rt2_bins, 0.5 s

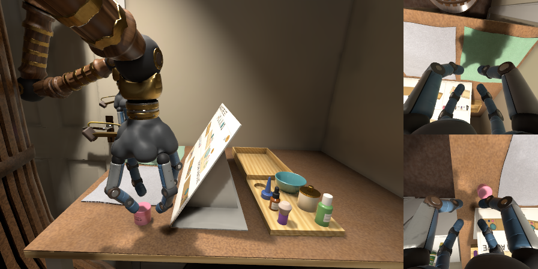R 465 -291 101, 4 4 -100, 81 59 5, 58, tips 0 -39 179, 39 0 179, 0 39 179, -39 0 178. L 393 140 138, 28 -1 -96, -64 74 -19, 52, tips 0 36 179, 36 0 179, 0 -36 179, -35 0 179. Base. Camera 505 -675 349, 17 95 -27, 99 -17 4

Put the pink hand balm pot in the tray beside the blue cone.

0 108 165 105 122 135 129 179 128 128 128 128 128 128 128 128 128 128 128 128 128 128 128 128 128 128 187 128 128 128 128 128 128 128 128 128 128 128 128 128 128 128
